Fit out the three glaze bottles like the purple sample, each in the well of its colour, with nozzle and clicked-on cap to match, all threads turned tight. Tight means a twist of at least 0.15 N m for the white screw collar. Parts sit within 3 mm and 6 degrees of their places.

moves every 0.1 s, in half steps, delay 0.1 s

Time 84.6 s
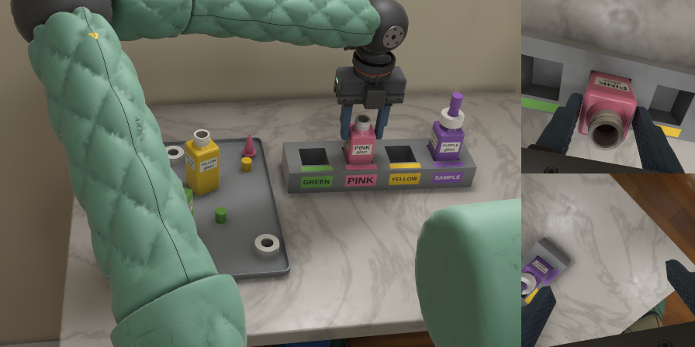C540 R637641489500600500590500456110e720611396 L552686496500600500600500509061e443599438

hold
L496488497
L496472497
L498446498500502500500
L498414498500506500500e509478493
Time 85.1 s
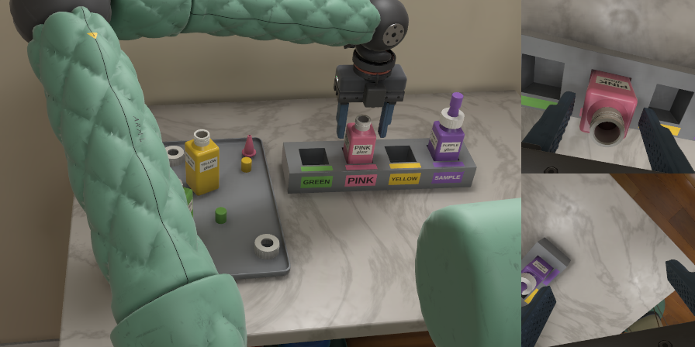C540 R637641489500600500590500456110e720611396 L552684496500600500600500509064e443599437

L489402492500510498500e498472484
L472406484500510498500
L444436470500510500500
L418466454500514500500e431508460
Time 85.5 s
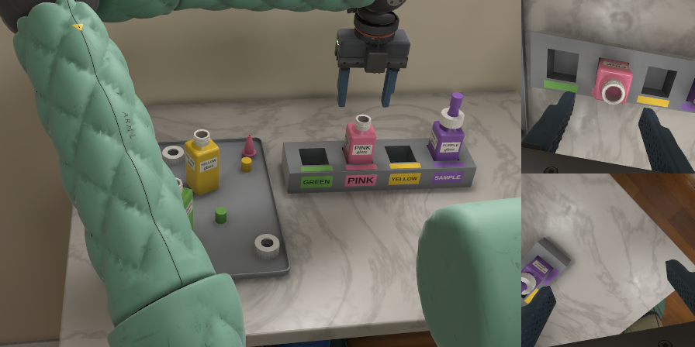C540 R637641488500600500590500456110e720610396 L549666494500600500600500504064e439592432

L395488443500516500500e410520449
L386496435500516500500e403530444
L386500435500516502500e401538440
L386502435500516502500e404544434
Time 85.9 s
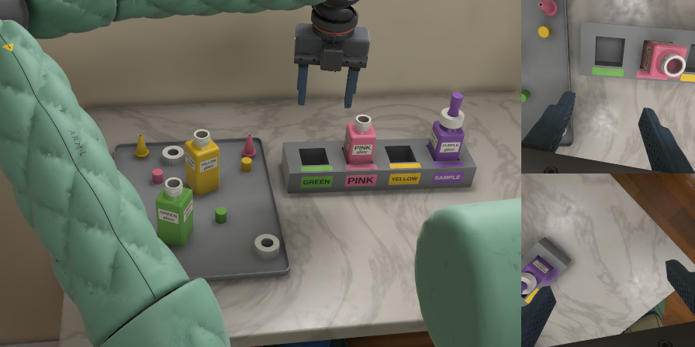C540 R637641489500600500590500456110e720610396 L529662483500600500600500493064e420595419

L386502435498516500500e407550428
L390500436498516500500e411552427
L386502435500516502500e412560421
L388502436500516502500e420564420
